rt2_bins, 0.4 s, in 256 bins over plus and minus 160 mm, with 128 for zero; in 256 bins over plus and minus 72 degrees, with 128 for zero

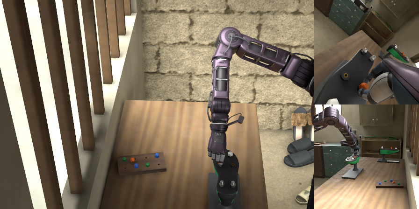R 478 -149 167, 0 0 -100, 67 74 0, 3, tips 13 28 104, 13 51 105, 6 37 55, -8 34 49, -18 33 44. Base. Camera 1427 904 1451, -44 -68 -59, -83 56 -3

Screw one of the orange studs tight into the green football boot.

0 128 128 127 127 129 83 254 128 128 128 128 128 128 128 129 127 128 129 128 128 128 128 128 128 128
